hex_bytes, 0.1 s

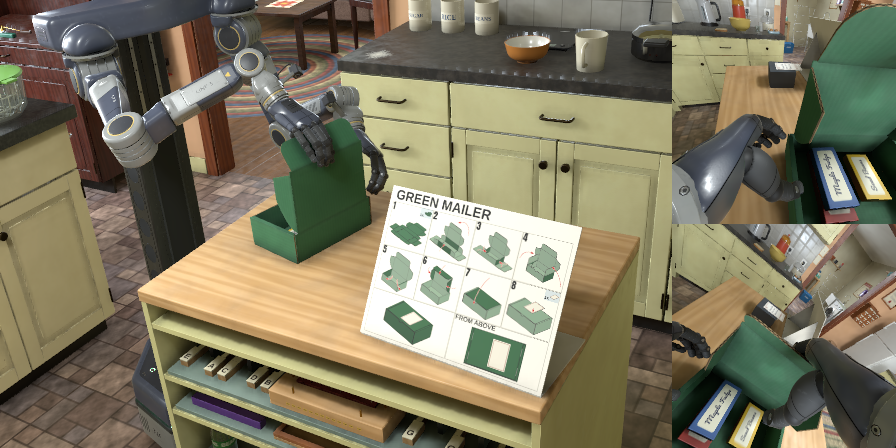R -114 681 1631, 12 99 -11, 74 -16 -66, 82, tips 15 -2 124, 21 95 125, 4 95 125, -12 95 122, -28 96 106. L -29 801 1734, -36 75 -55, -85 -2 53, 69, tips 16 -5 124, 21 -89 125, 4 -89 125, -13 -89 122, -28 -90 109. Base. Camera 885, -4 46 89, 100 9 0

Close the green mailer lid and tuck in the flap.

80E78E7F782B7FE7F82708008008008008008008008008008008008008008008008008008008008008004F08007FF80D800800800800800800800800800800800800800800800
